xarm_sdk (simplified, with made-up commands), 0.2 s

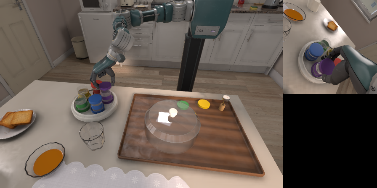R 553 -497 128, -1 -1 -100, 32 -95 0, 52, tips 15 13 124, 24 79 125, 6 80 125, -10 42 56, -22 41 52. Base. Camera 1086 -240 529, -76 -12 -63, -14 99 -2
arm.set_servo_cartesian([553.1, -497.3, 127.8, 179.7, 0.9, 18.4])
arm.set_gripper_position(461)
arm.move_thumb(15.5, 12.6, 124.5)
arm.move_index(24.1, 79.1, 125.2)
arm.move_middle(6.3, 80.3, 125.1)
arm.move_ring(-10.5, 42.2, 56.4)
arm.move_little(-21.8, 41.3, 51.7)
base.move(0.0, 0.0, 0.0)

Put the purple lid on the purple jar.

arm.set_servo_cartesian([555.3, -499.5, 120.8, 178.7, 0.6, 18.4])
arm.set_gripper_position(333)
arm.move_thumb(16.3, 24.8, 123.4)
arm.move_index(23.4, 73.4, 124.5)
arm.move_middle(6.2, 74.4, 124.0)
arm.move_ring(-10.7, 42.4, 56.2)
arm.move_little(-21.3, 41.3, 51.6)
